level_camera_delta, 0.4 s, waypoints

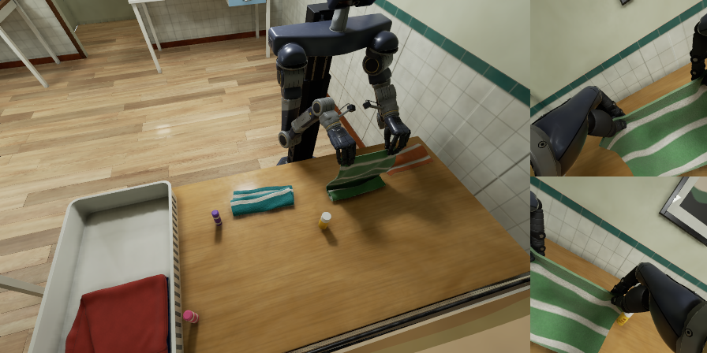R 323 708 598, 29 87 -40, 23 -47 -85, 0, tips 14 40 125, 23 51 126, 6 54 127, -12 47 122, -28 49 109. L 493 708 646, -4 87 -49, -24 47 85, 0, tips 14 -38 125, 21 -52 126, 2 -52 126, -13 -47 122, -28 -49 110. Base. Camera 1733, -1 80 59, 100 1 0

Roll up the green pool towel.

R503495487501498501501t505535483i496481491m499486493r500500500l500501500 L501495491502498501500t504464483i498521490m502510495r500500500l500500500 B500500500
